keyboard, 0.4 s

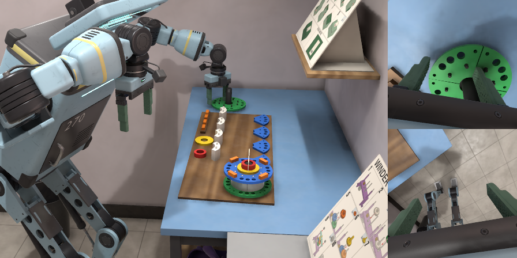R -147 527 1210, 0 100 0, -41 0 -91, 110. L 104 814 2066, 0 100 -1, 82 1 58, 73. Base. Camera 841, 0 42 91, 100 0 0

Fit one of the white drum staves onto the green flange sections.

L> r48
